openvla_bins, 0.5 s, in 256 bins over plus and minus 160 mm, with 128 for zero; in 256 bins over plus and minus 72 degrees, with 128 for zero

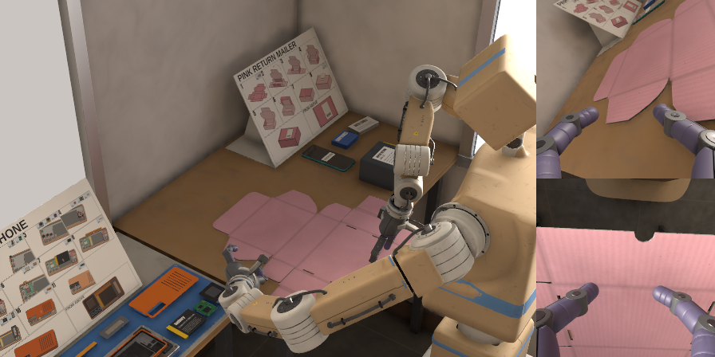R 283 186 2004, -17 73 66, -56 47 -68, 54, tips 0 -36 146, 0 35 146. L -55 197 1976, 5 -33 94, 78 60 17, 55, tips 0 36 147, 0 -35 147. Base. Camera 2135, 0 -82 -57

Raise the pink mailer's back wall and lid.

128 128 128 128 128 128 111 128 128 128 128 128 128 117 128 132 141 130 101 112 128 128 128 128 128 128 128 128 128
